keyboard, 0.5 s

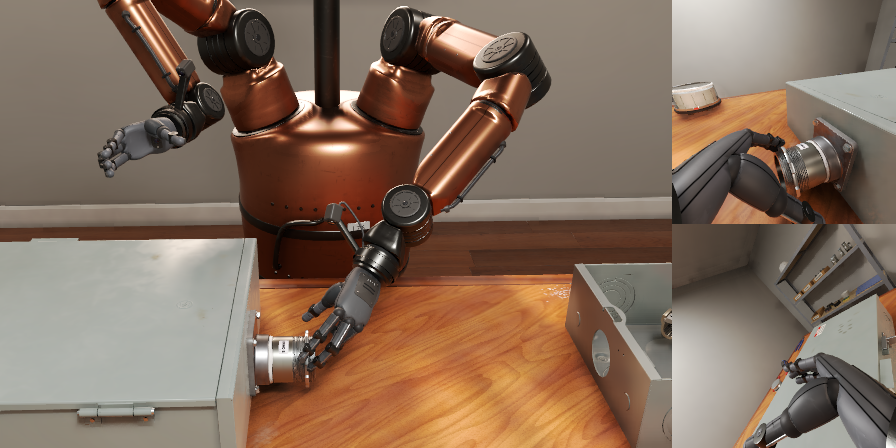R -263 343 943, 35 -5 -94, -93 11 -35, 81, tips 13 -10 103, 18 89 104, 3 90 105, -11 90 102. L -38 562 816, -71 71 -3, -4 0 100, 81, tips 13 11 103, 20 -90 104, 4 -93 104, -8 -34 55. Camera 634, 0 44 90, 100 0 0

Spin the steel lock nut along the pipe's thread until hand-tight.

R> w1 L> a1 f4 w60 x2 middle 1 3 1
